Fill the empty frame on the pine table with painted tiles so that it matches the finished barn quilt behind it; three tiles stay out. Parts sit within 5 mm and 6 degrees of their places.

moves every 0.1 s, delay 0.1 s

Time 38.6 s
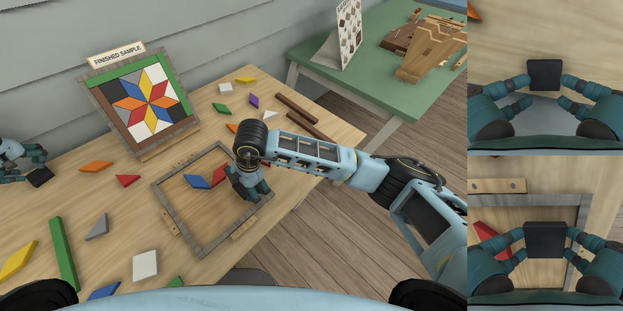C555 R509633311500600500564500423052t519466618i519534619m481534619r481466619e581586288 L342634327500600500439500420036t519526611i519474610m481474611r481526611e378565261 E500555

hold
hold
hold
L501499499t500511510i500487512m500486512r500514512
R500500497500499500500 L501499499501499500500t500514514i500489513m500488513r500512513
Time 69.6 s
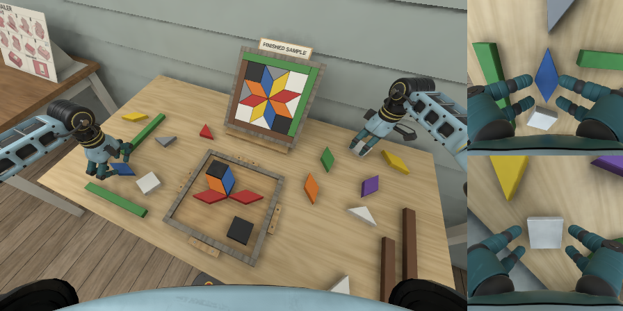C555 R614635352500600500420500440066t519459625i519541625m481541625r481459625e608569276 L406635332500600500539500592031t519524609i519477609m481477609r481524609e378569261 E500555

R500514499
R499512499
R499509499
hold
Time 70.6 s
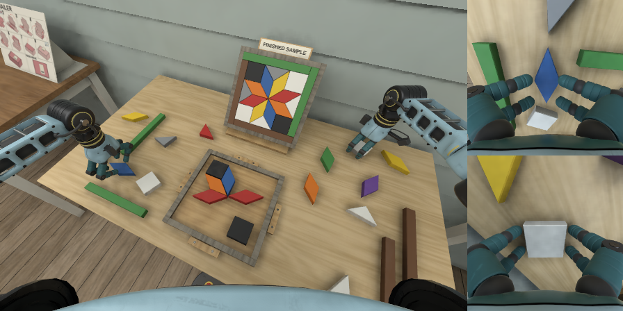C555 R614640352500600500420500440059t519463621i519538622m481537622r481462622e607571277 L406635332500600500539500592031t519524609i519477609m481477609r481524609e378569261 E500555

Rt500505495i500494494r500506494
Rt500502501i500497501m500497501r500503501
Rt500503501i500493501m500492500r500507501
R499496499t500506500i500488499m500487499r500511500
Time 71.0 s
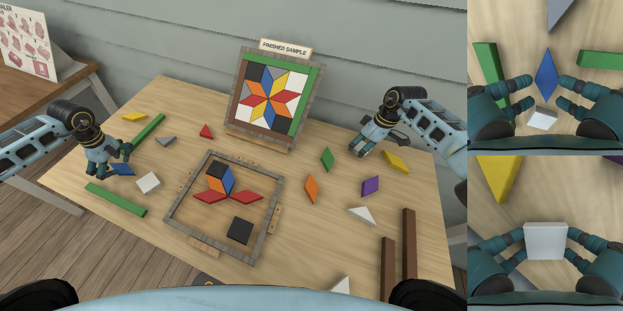C555 R614641352500600500420500440054t519466618i519536619m481536619r481465618e607571277 L406635332500600500539500592031t519524609i519477609m481477609r481524609e378569261 E500555

R500492499r500511498
R500486499t500507498
R499482498m500489497r500511497
R496480496500498500500
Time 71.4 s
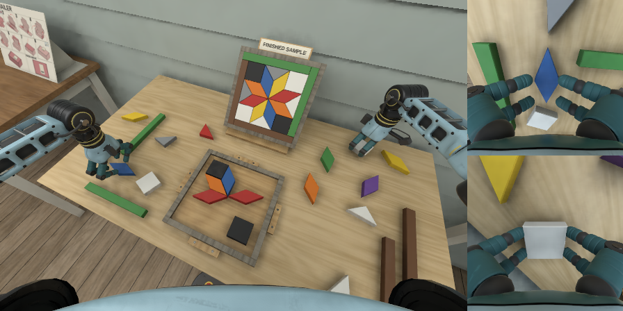C555 R614638352500600500420500440052t519466618i519534619m481534620r481465619e608570276 L406635332500600500539500592031t519524609i519477609m481477609r481524609e378569261 E500555

R491480494500495500500e508489493
R485483489500490500500
R476487484500484500500
R465493477500477500500
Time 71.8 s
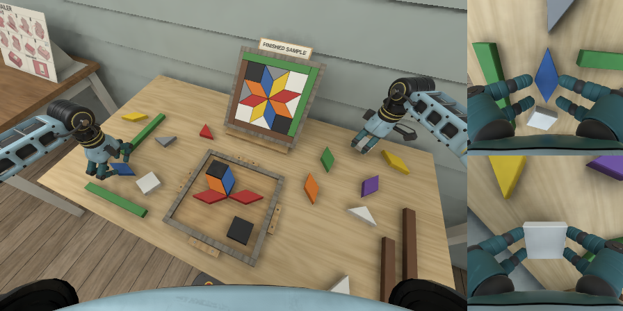C555 R611632350501600500424501435052t519466618i519534619m481534619r481466619e612567273 L406635332500600500539500592031t519524609i519477609m481477609r481524609e378569261 E500555

R455497472500470501500
R444499466500463501500
R435500463499457501500
R426500461499452500500
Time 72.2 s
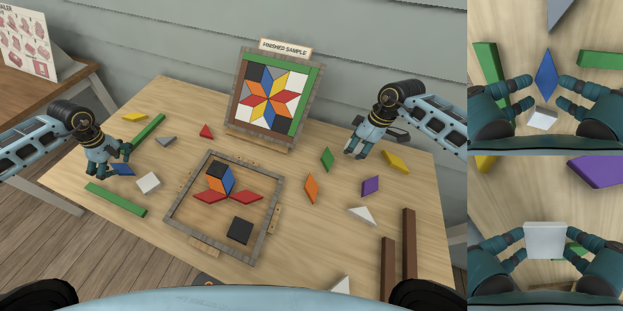C555 R596631342501600501450501413052t519466618i519534619m481534619r481466619e616566267 L406635332500600500539500592031t519524609i519477609m481477609r481524609e378569261 E500555

R420500460499449500500
R417500461499447501500
R415500463499446501500
R414500465499446501500
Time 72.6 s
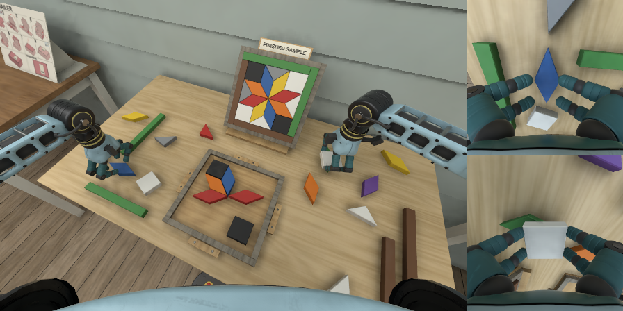C555 R571631330501600501503501400052t519466618i519534619m481534619r481466619e615568268 L406635332500600500539500592031t519524609i519477609m481477609r481524609e379569262 E500555

R413500468499446501500
R412500470499446500500
R413501473500448500500
R421501477500453500500e455510537
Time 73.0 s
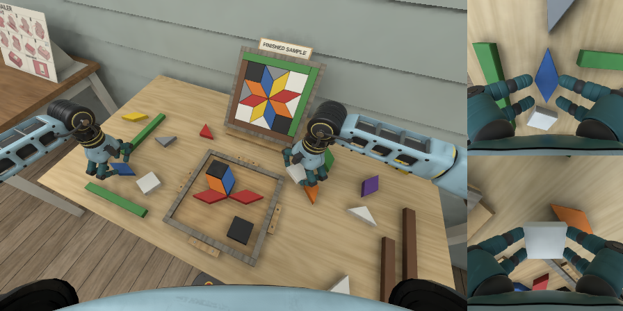C555 R543632321501600500559500419052t519466618i519534619m481534619r481466619e604573279 L407635332500600500539500592031t519524609i519477609m481477609r481524609e379569262 E500555

R433502481500460501500
R451502487500471501500
R468501491500481501500
R483501495500490501500
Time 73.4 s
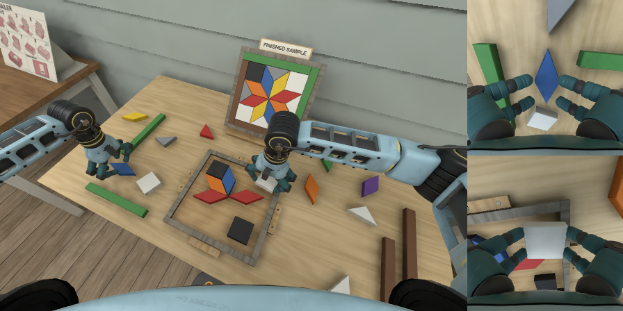C555 R523632316501600501587500451052t519466618i519534619m481534619r481466619e593575288 L407635332500600500539500592031t519524609i519477609m481477609r481524609e379569261 E500555

R492500497500495501500
hold
R499500499
hold
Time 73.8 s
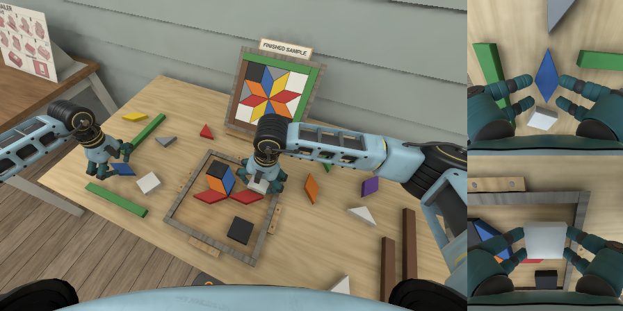C555 R519633315500600500590500457052t519466618i519534619m481534619r481466619e591575289 L407635332500600500539500592031t519524609i519477609m481477609r481524609e379569261 E500555

hold
R501500499
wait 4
R502500499
hold
R502500499
hold
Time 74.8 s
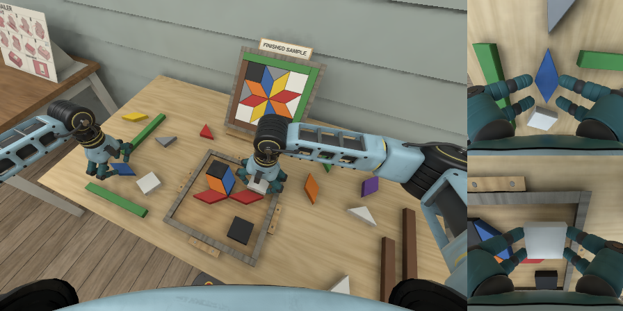C555 R519633315500600500590500457052t519466618i519534619m481534619r481466619e591575288 L407635332500600500539500592031t519524609i519477609m481477609r481524609e379569261 E500555

hold
R502501499500499500500 L501500499
R502503500 L502502500500501501500
R502505500500499500500 L502504500
R502506500500499500500 L502506500
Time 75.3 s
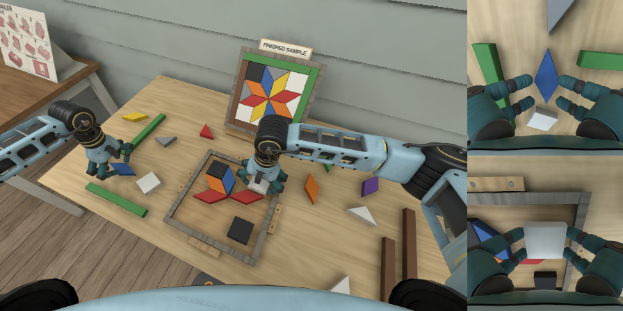C555 R520634315500600500591500458052t519466618i519534619m481534619r481466619e592576288 L407636332500600500540500592031t519524609i519477609m481477609r481524609e379570262 E500555

R501507499 L502506500
R501507499 L502506500
R500506498 L501506500501501500500
R500505498 L501505500
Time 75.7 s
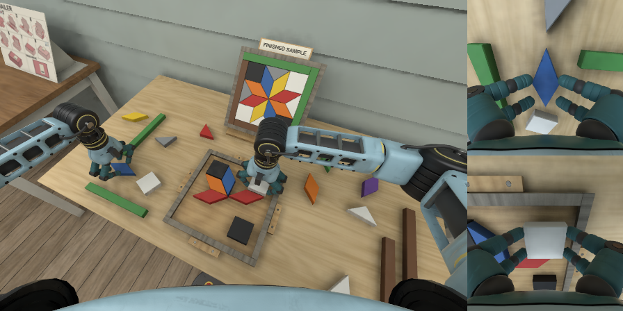C555 R520636315500600500591500458052t519466618i519534619m481534619r481466619e591576288 L407638333500600500540500592031t519524609i519477609m481477609r481524609e380570262 E500555

R500504497 L501505500
R500504497 L501505500500500500500
R500505497 L501505499
R500506498 L501504499
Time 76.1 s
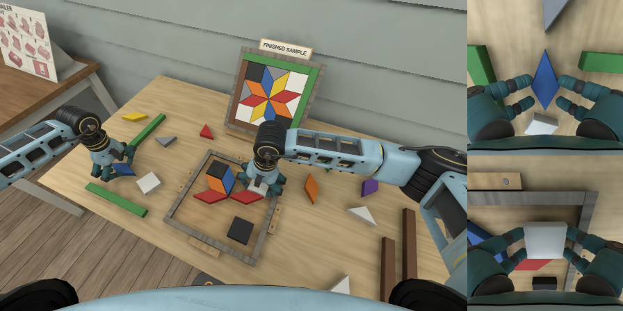C555 R519638314500600500591500458052t519466618i519534619m481534619r481466619e591577288 L407640333500600500540500591031t519524609i519477609m481477609r481524609e380571263 E500555

R500506498 L501503499
L501502499
R501502499
hold
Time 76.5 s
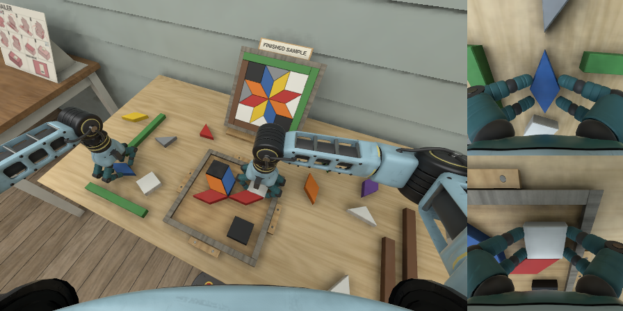C555 R519639314500600500591500458052t519466618i519534619m481534619r481466619e591578288 L407641333500600500540500591031t519524609i519477609m481477609r481524609e380572263 E500555

R501500499
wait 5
L501498499
hold
hold
L501499499
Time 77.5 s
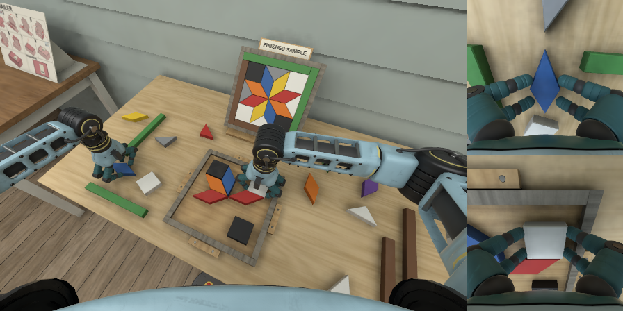C555 R519639314500600500591500458052t519466618i519534619m481534619r481466619e591578288 L407641333500600500540500591031t519524609i519477609m481477609r481524609e380572263 E500555

hold
Rt500506499m500489496
Rt500503500i500494499m500494499r500506499 Lt500495500i500505500m500505500r500495500
Rt500500499i500501500m500500501r500501500
R501498499t500498502i500502503m500502503r500498503 L500500499t500495500i500505500m500505500r500495500
R501496499 Lt500495500i500505500m500505500r500495500
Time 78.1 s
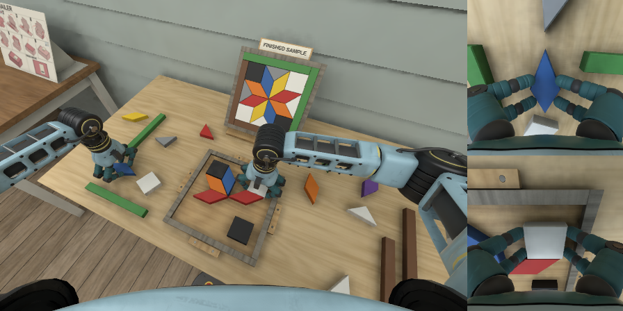C555 R519639314500600500591500458056t519464618i519536620m481536620r481464620e591578288 L407641333500600500540500591022t519519609i519481610m481481609r481519609e380572263 E500555

R501492499t500499502 Lt500501500i500500499m500501500r500497500
R501486499m500500501 Lt500499499i500503498m500502498r500498498
R504481499500499500500i500499499 L501499499t500497498i500505497m500505497r500496497
R510480500500498500500t500499501i500500499m500500499 L501498499m500504497
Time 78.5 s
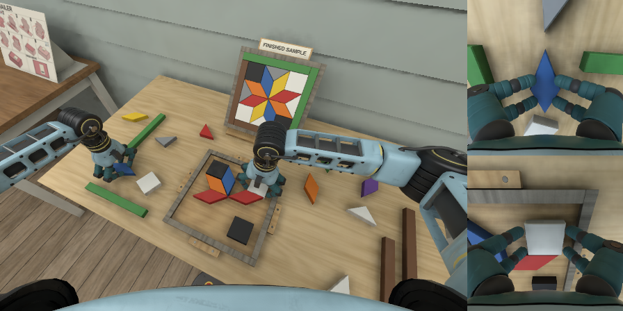C555 R520636314500600500591500459057t519463620i519536622m481536622r481463622e591577288 L407641333500600500540500591021t519519609i519482609m481482609r481518609e380572263 E500555

R521483500500496500500i500501499m500501499r500499499 L501495499m500504497
R533488500500493500500t500498501i500502500m500502499 L501492499t500497498i500505497m500505497r500495497
R546494499500491500500i500502500m500502500r500498499 L501488499t500496498i500506497m500506497r500494497
R558498499500488500500 L501485499t500496497m500506496r500494496
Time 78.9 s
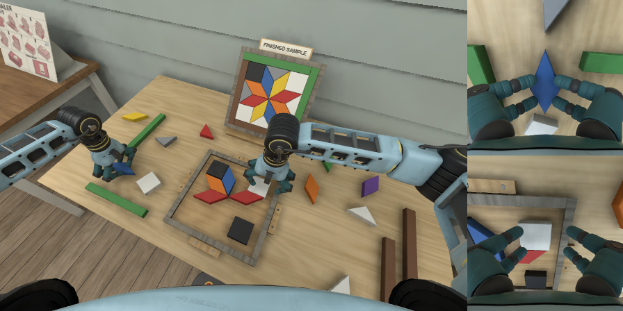C555 R528631314500600501594500465060t519462622i519538621m481538621r481462621e599573284 L407639333500600500540500592021t519519609i519482609m481482609r481518609e380571262 E500555

R565501499500487500500r500499500 L505483497500501500500i500507496
R567503499499486500500 L512482494500504500500m500507496
R563505499499487499500 L525484488500509500500
R555507499500488499500 L539486482500515500500
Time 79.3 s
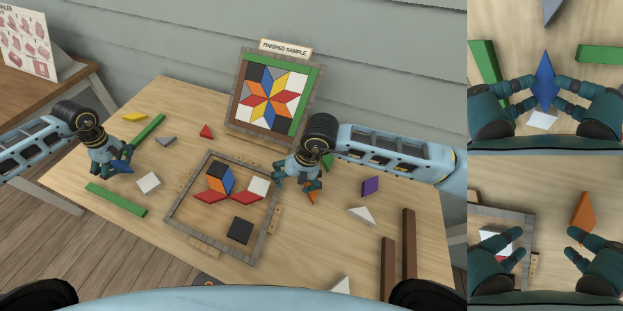C555 R549632314499600500598501479061t519461622i519538621m481538622r481461621e612568272 L410634332500600500544500590021t519519609i519482609m481482609r481518609e379569262 E500555

R543507499500491499500 L553490475500521500500
R529506499500494500500 L566494469500526500500
R518503499 L575497465500530500500
R509502499500498500500 L581499462499532500500
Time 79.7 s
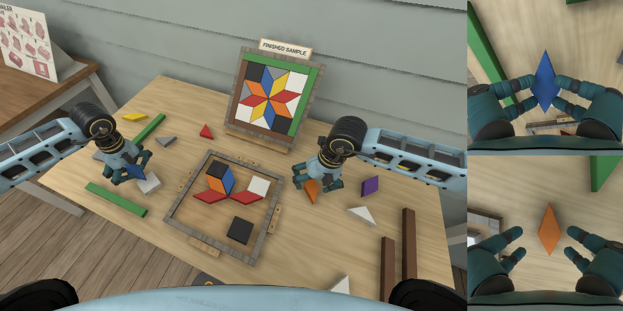C555 R560634314499600500599501487061t519461622i519538621m481538622r481461621e617566265 L429632323499600501565500576021t519519609i519482609m481482609r481518609e380571264 E500555

L582500461499533499500
L583500461499533499500
R501500499 L583500462499532499500
L583500462500532499500e544524538
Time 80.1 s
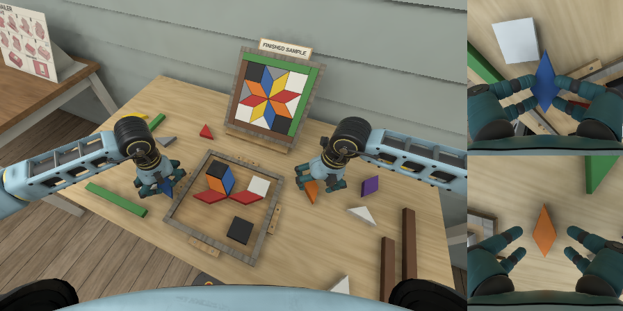C555 R561635314500600500599500488061t519461622i519538621m481538622r481461621e618566264 L455632310499600500588501547021t519519608i519482609m481482609r481518609e389579273 E500555

L581500462500532499500
R500500499 L579500462500531499500
L572501465500529500500
L562502470500525500500
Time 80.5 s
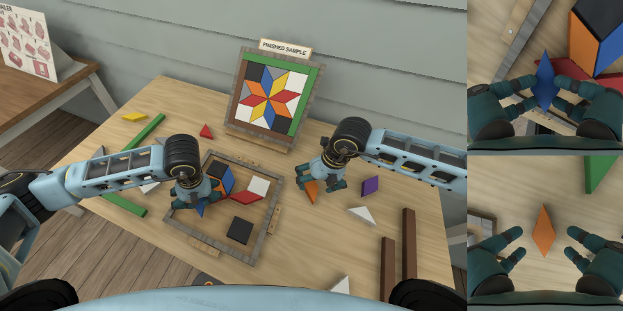C555 R561634314500600500599500488061t519461622i519538621m481538622r481461621e617565264 L481632298499600501599501515021t519518608i519482609m481482609r481518609e406586284 E500555

L548502477500519499500
L532502484500513499500
L518501490500508499500
L509501494
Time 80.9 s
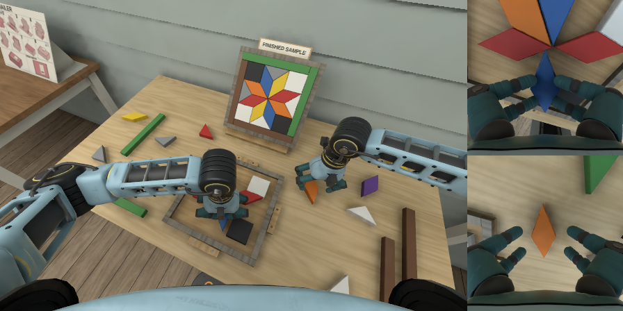C555 R561635314500600500599500488061t519461622i519538621m481538622r481461621e617565264 L493633292499600501600501497021t519519608i519482609m481482609r481518609e418589289 E500555

hold
hold
hold
hold
hold
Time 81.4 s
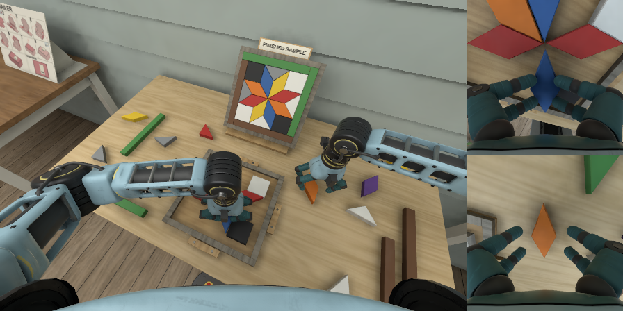C555 R561635314500600500599500488061t519461622i519538621m481538622r481461621e617565264 L494633292500600500600500495021t519519608i519482609m481482609r481518609e419589289 E500555

hold
hold
L499500499
R498499499 L498500499
hold
L498500499
R498499500
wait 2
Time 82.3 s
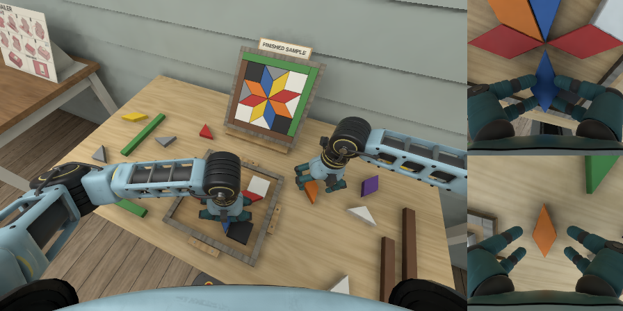C555 R560634314500600500599500488061t519461622i519538621m481538622r481461621e617566264 L494633292500600500600500495021t519519608i519482609m481482609r481518609e419589289 E500555

hold
R499500499t500513489i500488489m500488489r500513489 L499501500
R499502499500500499500 L499503501
R499504498t500510490i500490490m500490490r500511490 L499505502
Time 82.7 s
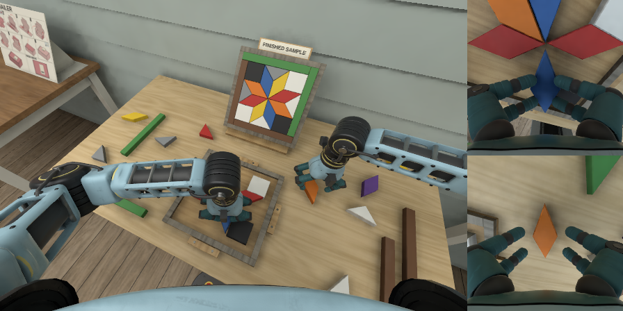C555 R560635314500600500599500488042t519472614i519530614m481529615r481471614e617566264 L494634292500600500600500495021t519519608i519482609m481482609r481518609e419589289 E500555

R499505498t500500499i500500499m500500499r500500499 L499505501
R499506499t500502499i500496498m500496498r500504498 L499506500
R499506499t500502499i500497498m500498498r500502498 L499506500
R499505499t500502498i500498498 L499506500
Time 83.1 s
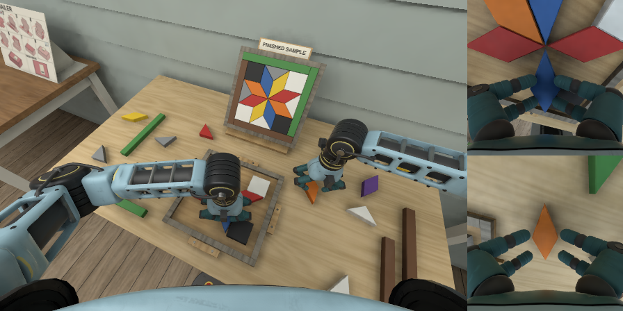C555 R560637314500600500599500488034t519475610i519525611m481525611r481475610e617567265 L494636292499600500600501495021t519519608i519482609m481482609r481518609e418589289 E500555

R499505499t500499500i500501500m500501500r500499500 L499505500
R499505499t500502498i500497498m500497498r500503498 L499504500
R499505499t500501499i500499499m500499499r500501499 L499504500
R499505499t500502499i500498499m500498499r500502499 L499503500
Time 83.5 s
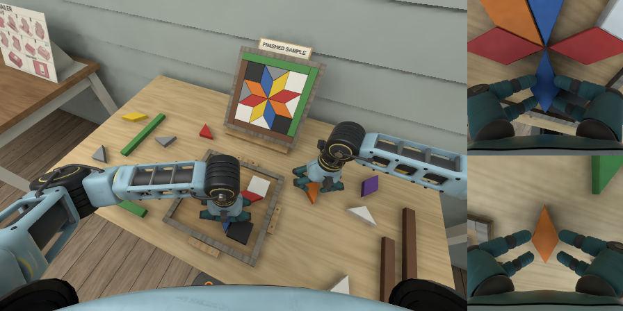C555 R560639314500600500599500488031t519476609i519523609m481524609r481477609e616567265 L494637293500600500600500495021t519519608i519482609m481482609r481518609e418590288 E500555

R499505499t500500501i500501500m500500501r500499500
R499505499i500501500m500500501
R499505499i500501500m500501500
R499504499i500499500m500500499 L500500499
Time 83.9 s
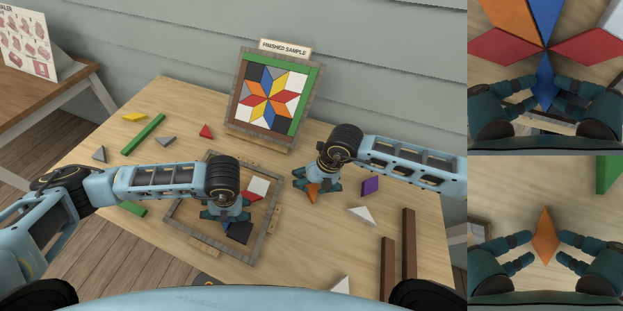C555 R560640314500600500599500488032t519476610i519524609m481524610r481476609e616568265 L494638293500600500600500495021t519519608i519482609m481482609r481518609e418590288 E500555

Ri500499500
R500501499
L499500499
hold
hold
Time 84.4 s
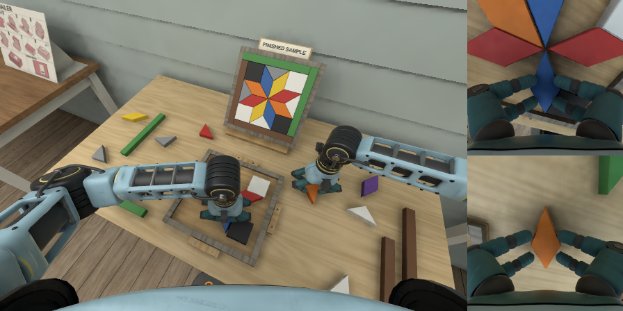C555 R560641314500600500599500488031t519476610i519523609m481523609r481476609e616568265 L494638293500600500600500495021t519519608i519482609m481482609r481518609e418590288 E500555

R499499499t500505499i500495500m500496500r500505500 Lt500497499i500506497m500506497r500495498
Rm500495500 L499499499499500499500t500499500i500502499m500502499r500498499
R498499499t500505499i500495500 L499498499t500501500i500499500m500499500r500501500
Rt500505500i500495500m500495500r500505500 L499496499t500503500i500497500m500497500r500503500
Rt500505500i500500501m500495500r500505500 L500492499500500500500t500505500i500494500m500494500r500505500
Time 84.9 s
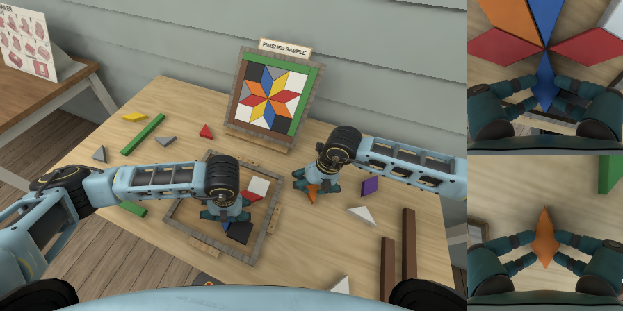C555 R560641314500600500599500488021t519482609i519519609m481519609r481481609e616568265 L494638293500600500600500495022t519519609i519481609m481482609r481519609e418590288 E500555

R499499499t500499500i500501500m500501500r500502500 L498488500t500506502i500493502m500492502r500507502
R500499499t500501499i500496498m500497498r500502499 L493485503500498500500
R500497499t500503497i500493496m500494496r500504497 L484484506500495500500t500503501
R500493499t500503498i500494497m500495497 L472486511500490500500
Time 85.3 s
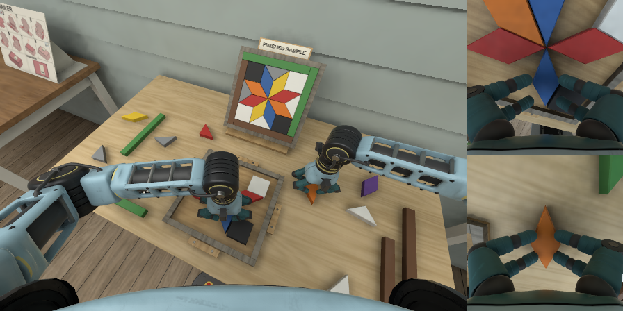C555 R560641314500600500599500488020t519482609i519519609m481519609r481482609e616568265 L493634293500600500600500496034t519525610i519475611m481474611r481525611e416588288 E500555

R498489499 L459489516500485500500i500499500
R492485497500497500500 L444494521500481500500
R483482494500493500500 L433497526500477500500
R470480489500487500500m500495497 L424499530500474501500
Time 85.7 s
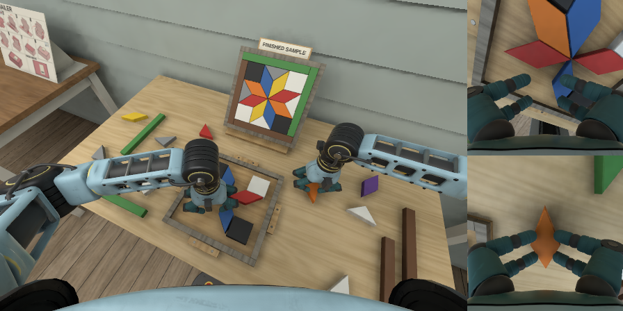C555 R559638314500600500599500490020t519482609i519518609m481519609r481482609e616567265 L480631299501600500599499513036t519526610i519474611m481474611r481526611e402584283 E500555

R458480485500482500500 L419500532500472501500
R445486480500476500500r500505497e478506530 L416502533500471501500
R435492477500471500500 L416503533500471501500
R430497475500469500500 L423505530500473501500
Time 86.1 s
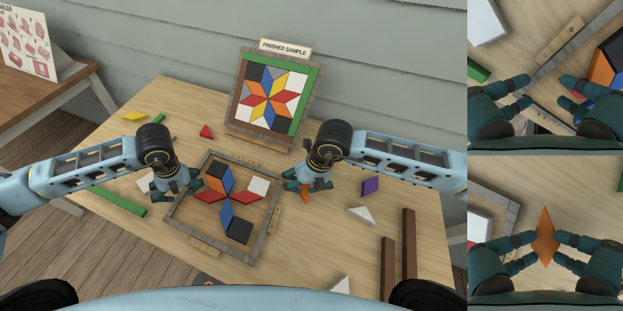C555 R546632309500600500599500510020t519482609i519518609m481519609r481482609e610569274 L455631310501600499591500542036t519526610i519474611m481474611r481526611e386576271 E500555

R429499474500468500500 L435505525501477501500
R431500475500468501500 L453504518501483501500
R434501476500470501500t500504498i500493496m500494497 L469503511501489501500
R442502478500473501500t500504497m500493496r500506496 L483502506
